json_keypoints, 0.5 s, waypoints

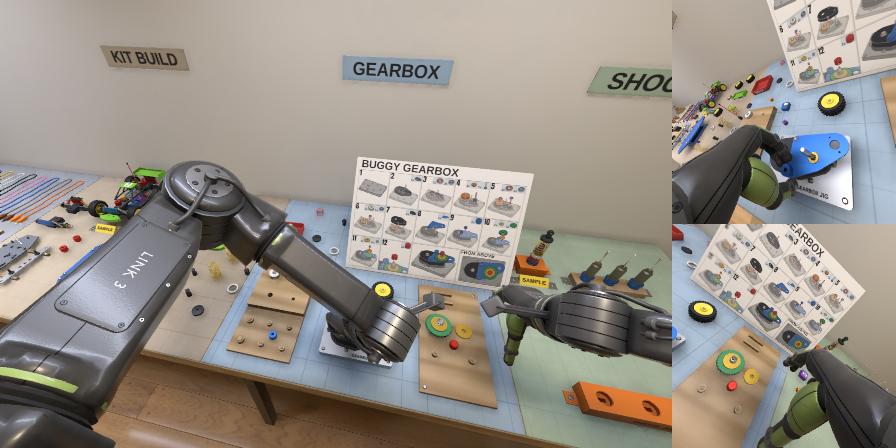R 458 -233 112, -1 0 -100, 100 0 -1, 96, tips 15 -13 123, 24 105 124, 6 106 125, -10 40 66, -21 39 59. L 412 39 64, -1 -1 -100, -78 -63 1, 23, tips 16 -28 124, 24 -66 125, 6 -66 125, -10 -40 66, -22 -39 59. Base. Camera 106 14 625, 74 16 -65, 21 -98 0
{"right": {"points": [458.9, -232.3, 231.6, 400.3, -232.6, 111.9, 516.3, -233.2, 111.2], "thumb": [14.9, -12.6, 122.9], "index": [23.8, 105.4, 124.2], "middle": [6.0, 105.8, 124.8], "ring": [-9.6, 40.2, 66.0], "little": [-21.1, 38.7, 59.4]}, "left": {"points": [412.9, 39.9, 184.4, 395.3, 25.1, 64.6, 428.8, 52.1, 64.1], "thumb": [15.6, -28.0, 123.9], "index": [23.9, -66.2, 124.7], "middle": [6.5, -66.1, 125.1], "ring": [-9.8, -40.4, 66.0], "little": [-21.5, -38.7, 59.0]}, "base": [0.0, 0.0, 0.000]}

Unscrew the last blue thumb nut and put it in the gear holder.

{"right": {"points": [459.0, -231.5, 231.9, 400.3, -231.9, 112.2, 516.3, -232.5, 111.6], "thumb": [15.1, -11.9, 122.9], "index": [23.8, 105.5, 124.1], "middle": [6.3, 105.6, 124.8], "little": [-20.9, 38.6, 59.3]}, "left": {"points": [411.2, 40.6, 186.0, 389.9, 44.2, 66.1, 431.5, 33.8, 66.0], "thumb": [15.6, -27.8, 123.9], "middle": [6.5, -66.1, 125.0], "ring": [-9.9, -40.4, 66.1], "little": [-21.3, -38.7, 59.1]}, "base": [0.0, -0.1, 0.000]}
